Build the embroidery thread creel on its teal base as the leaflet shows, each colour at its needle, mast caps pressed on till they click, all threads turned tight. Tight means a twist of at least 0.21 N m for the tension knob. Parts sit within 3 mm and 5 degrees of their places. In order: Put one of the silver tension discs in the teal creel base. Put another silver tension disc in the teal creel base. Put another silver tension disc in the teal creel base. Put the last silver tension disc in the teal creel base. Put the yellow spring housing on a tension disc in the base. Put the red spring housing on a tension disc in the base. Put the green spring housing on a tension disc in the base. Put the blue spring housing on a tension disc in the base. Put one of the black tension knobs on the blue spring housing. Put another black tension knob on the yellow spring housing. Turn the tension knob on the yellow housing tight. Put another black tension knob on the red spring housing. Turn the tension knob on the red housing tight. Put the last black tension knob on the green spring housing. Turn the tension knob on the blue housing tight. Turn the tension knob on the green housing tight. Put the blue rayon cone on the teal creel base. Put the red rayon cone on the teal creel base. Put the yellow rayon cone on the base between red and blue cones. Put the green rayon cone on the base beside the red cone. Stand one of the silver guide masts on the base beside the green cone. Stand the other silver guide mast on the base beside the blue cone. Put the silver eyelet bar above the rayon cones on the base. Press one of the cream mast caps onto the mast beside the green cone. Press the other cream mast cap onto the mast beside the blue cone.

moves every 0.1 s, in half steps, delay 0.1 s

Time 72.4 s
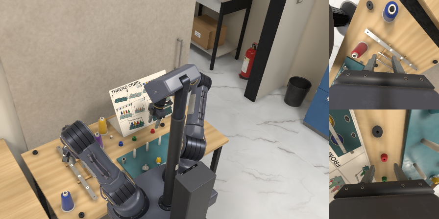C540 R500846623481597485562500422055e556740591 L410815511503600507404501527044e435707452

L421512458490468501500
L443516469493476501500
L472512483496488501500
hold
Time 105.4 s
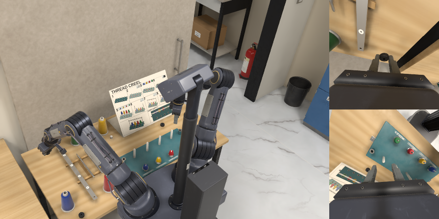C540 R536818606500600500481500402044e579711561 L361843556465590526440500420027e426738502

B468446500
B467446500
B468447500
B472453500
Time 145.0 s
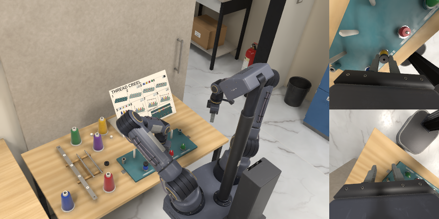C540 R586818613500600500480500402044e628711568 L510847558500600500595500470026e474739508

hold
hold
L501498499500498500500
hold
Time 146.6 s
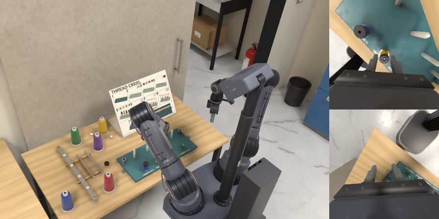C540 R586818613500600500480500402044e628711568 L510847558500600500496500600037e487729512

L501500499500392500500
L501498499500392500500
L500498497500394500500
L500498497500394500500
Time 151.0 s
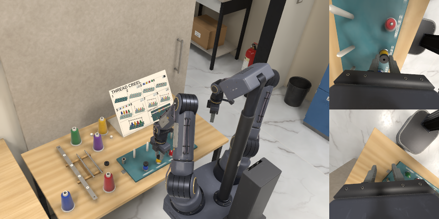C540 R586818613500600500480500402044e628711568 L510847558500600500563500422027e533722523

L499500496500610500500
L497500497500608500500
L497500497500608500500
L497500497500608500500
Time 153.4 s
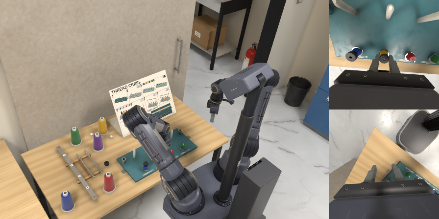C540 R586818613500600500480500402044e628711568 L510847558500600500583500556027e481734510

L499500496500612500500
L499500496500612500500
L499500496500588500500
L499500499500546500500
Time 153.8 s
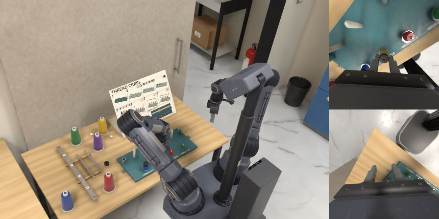C540 R586818613500600500480500402044e628711568 L510847558500600500598500482028e475739509

hold
hold
L499500499500502500516
hold
hold
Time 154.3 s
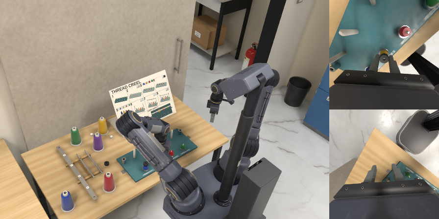C540 R586818613500600500480500402044e628711568 L510847558500600500595500470027e474740508

hold
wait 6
L501498499
hold
hold
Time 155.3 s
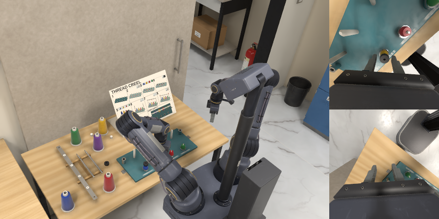C540 R586818613500600500480500402044e628711568 L510847558500600500595500470043e474740508

hold
L500476497501496501500
L497454497501486501500
L486444497500460500500
L470448496499434499512
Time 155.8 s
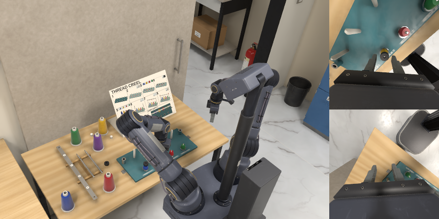C540 R586818613500600500480500402044e628711568 L510842558499600500597501474043e475737506

L455458495500420500500
L445468493500416500500
L438478492500418500500e497484469
L435484492500418500500e496490473
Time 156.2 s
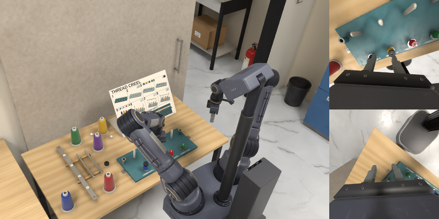C540 R586818613500600500480500402044e628711568 L501833557500600500596500529053e477729498

L435488492500418500500
L435492492500418500500
L433494494500418500500
L433496494499418501500
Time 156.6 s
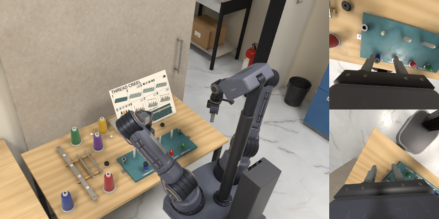C540 R586818613500600500480500402044e628711568 L487831556500600500562500579055e476727493

L432498492499416501500
L433502494500418500500
L433504494501418501500
L436506494500420500500
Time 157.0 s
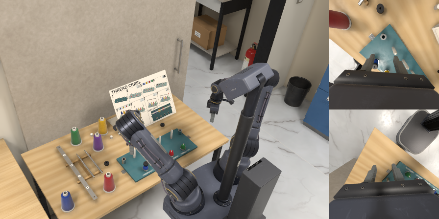C540 R586818613500600500480500402044e628711568 L472831555501600499504501600055e476727492

L435508492500418500500
L435510492499418501500
L436512494499418501500
L439516493501418501500
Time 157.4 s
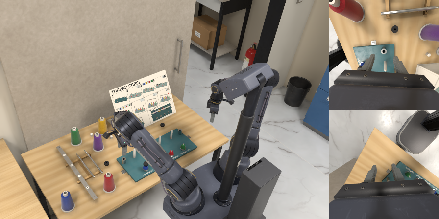C540 R586818613500600500480500402044e628711568 L458832554501600499446501584055e475728493

L439522493501418501500
L442528493500418500500
L449536495500418500500
L458540495500424500500
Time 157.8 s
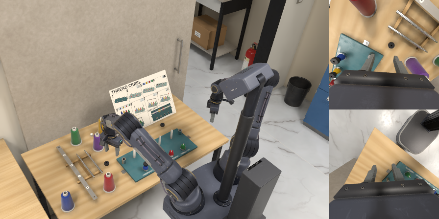C540 R586818613500600500480500402044e628711568 L445837553501600500407501537055e473732497

L473536496500440500500
L489526497501460501500
L497518497500476503500
L500510497499486501500
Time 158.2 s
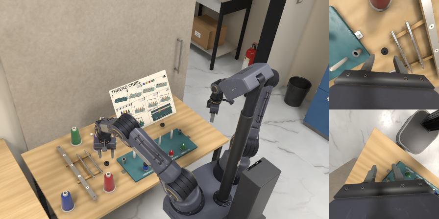C540 R586818613500600500480500402044e628711568 L438845553501600500400501493055e471737501

L500504500500492500500
L499502499
L500500497
L501500499500500500500
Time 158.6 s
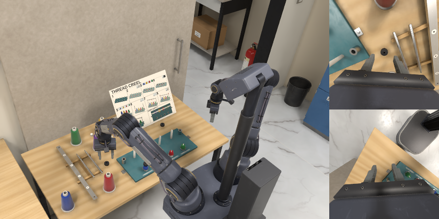C540 R586818613500600500480500402044e628711568 L438847553500600500401500485055e471738502

L501498499
hold
L500500497
L501516499
L501530499
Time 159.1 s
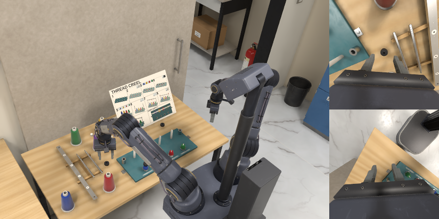C540 R586818613500600500480500402044e628711568 L438847553500600500401500485055e471738502

L501538499
L501538499501500501500
L501536499
L503534497
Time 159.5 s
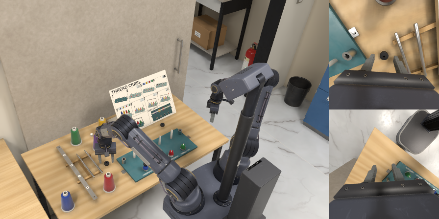C540 R586818613500600500480500402044e628711568 L438856553500600500401500485055e470742504

L501518499
L501506499
hold
hold
L501498499500500500460
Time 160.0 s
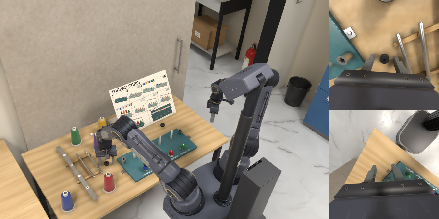C540 R586818613500600500480500402044e628711568 L438859553500600500401500485055e469745506

L501498499500500500460
L501498499500500500460
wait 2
L500498497500500500470
hold
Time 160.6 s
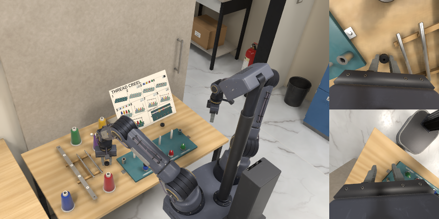C540 R586818613500600500480500402044e628711568 L438859553500600500401500485027e469745506

hold
L501486499
L503462500500498500500
L513436501500488500500
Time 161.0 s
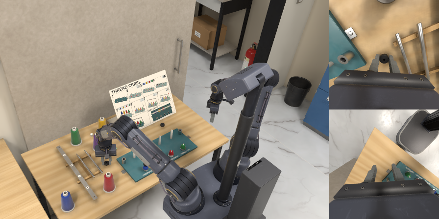C540 R586818613500600500480500402044e628711568 L438857552500600500401500485027e469745505

L528416505500474500500
L550418509500466500500
L572428515500464500500
L586444518500464500500
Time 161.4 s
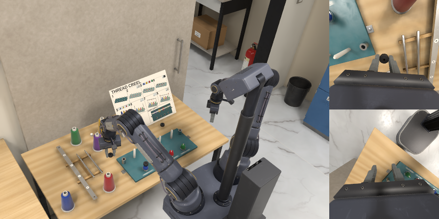C540 R586818613500600500480500402044e628711568 L446841554500600500406500466027e476733503

L592454520500462500500
L598462520499462499500
L599468519499462499500
L601474520500464500500
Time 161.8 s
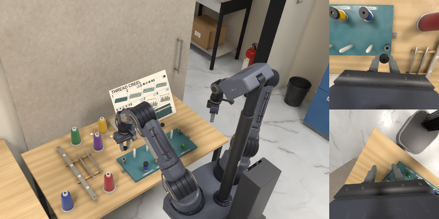C540 R586818613500600500480500402044e628711568 L466832559500600500419500441027e488723504

L602480522501464499500
L599484522501464499500
L601486520500462500500
L603492520500462500500
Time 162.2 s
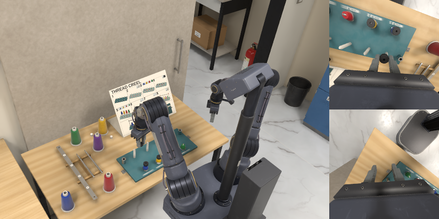C540 R586818613500600500480500402044e628711568 L488828564500600500438500422027e500717507

L601496520500464500500
L602500522500464497500
L601504520500462497500
L598516520500462500500
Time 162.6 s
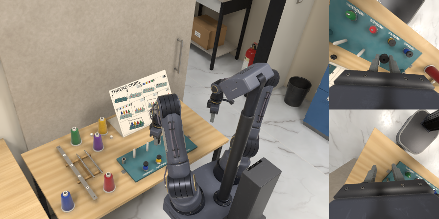C540 R586818613500600500480500402044e628711568 L509828569500600500461500408027e514715511

L592530518500464500500
L568538514501472499500
L538538507501482499500
L513528501501490499500
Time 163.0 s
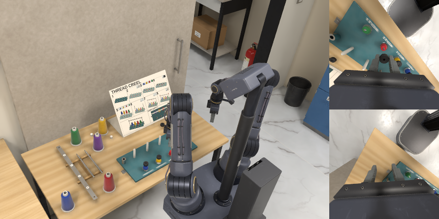C540 R586818613500600500480500402044e628711568 L527834572500600500484500401027e527718518

L504522499
L503516497500498500500
L501510499501498501500
hold
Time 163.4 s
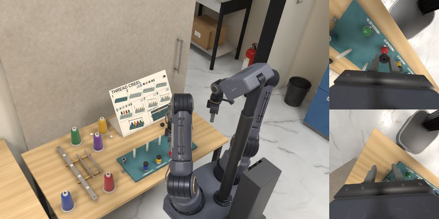C540 R586818613500600500480500402044e628711568 L528839573500600500488500401027e529721522

L500502497
hold
hold
hold
L500506494
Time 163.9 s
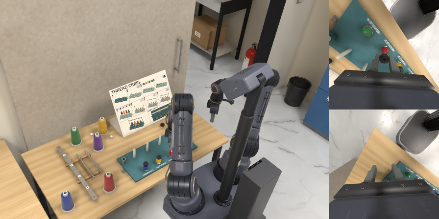C540 R586818613500600500480500402044e628711568 L528840573500600500488500401027e529721522

L501514493499500499500
L503520494
L501520496
L500520497
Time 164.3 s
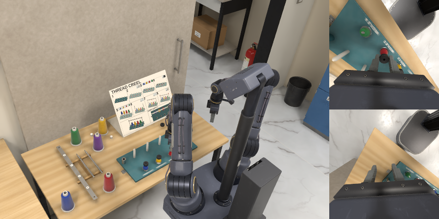C540 R586818613500600500480500402044e628711568 L528843572501600499488500401027e529722524

L500520497e494512511
Le493508507
L500504497
L500502497
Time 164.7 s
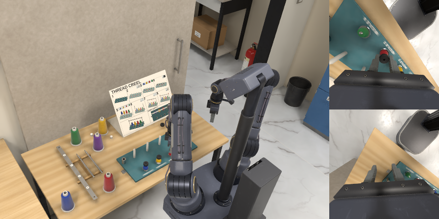C540 R586818613500600500480500402044e628711568 L528846572500600500488500401027e528724526

hold
L500502497500506500500
L500502497500542500500
L500502497500582500500
L500502497500602500500
